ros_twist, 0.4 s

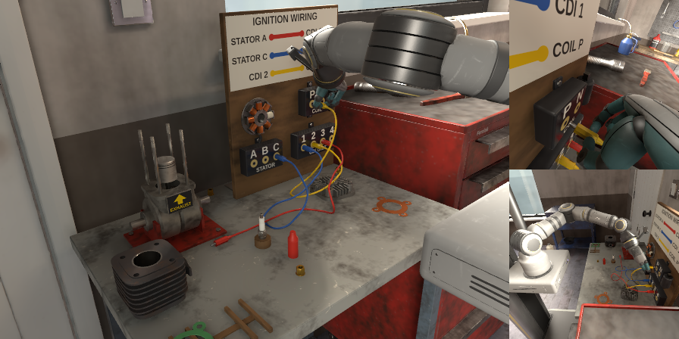R 591 -45 191, 49 0 -87, 0 -100 0, 2, tips 16 28 90, 17 47 92, 6 38 52. Base. Camera -74 629 440, 75 -53 -39, -59 -81 -5

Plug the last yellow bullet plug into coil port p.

twist: {linear: {x: 0.003, y: -0.002, z: -0.013}, angular: {x: 0.00, y: -0.02, z: 0.02}}
gripper: {position: 0.000}
thumb: {thumb_x: 0.000, thumb_y: 0.000, thumb_z: 0.000}
index: {index_x: 0.000, index_y: 0.000, index_z: 0.000}
middle: {middle_x: 0.000, middle_y: 0.000, middle_z: 0.000}
cmd_vel: {linear: {x: 0.000, y: 0.000}, angular: {z: 0.000}}
